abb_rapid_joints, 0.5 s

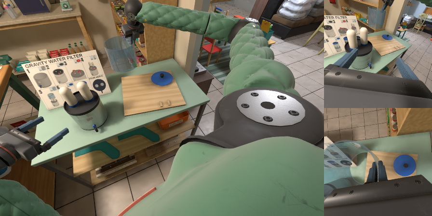R joints 75 69 -71 104 -116 77 48, 828 -529 338, 45 -12 -88, -25 -97 1, 5. L joints 6 -4 -1 135 58 -91 139, 591 34 295, 38 -87 -29, -92 -38 -7, 110. Torso joints 778. Base. Camera 115 -61 732, 44 -45 -78, -71 -70 0
T_ROB_R: MoveAbsJ [74.6,69.5,-70.8,103.6,-115.6,77.0,48.5], vmax, fine, tool0;
T_ROB_R: g_MoveTo 4.9;
T_ROB_L: MoveAbsJ [5.7,-4.0,-0.9,135.3,57.8,-90.8,139.5], vmax, fine, tool0;
T_ROB_L: g_MoveTo 110.0;
Set_torso [778.3];
Set_base [0.0,0.0,0.0];

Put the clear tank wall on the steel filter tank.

T_ROB_R: MoveAbsJ [78.7,64.0,-68.6,108.9,-112.8,83.5,48.9], vmax, fine, tool0;
T_ROB_R: g_MoveTo 0.0;
T_ROB_L: MoveAbsJ [5.4,-4.0,-0.9,135.3,57.7,-90.7,139.3], vmax, fine, tool0;
Set_torso [780.3];
Set_base [-0.1,-0.1,0.0];
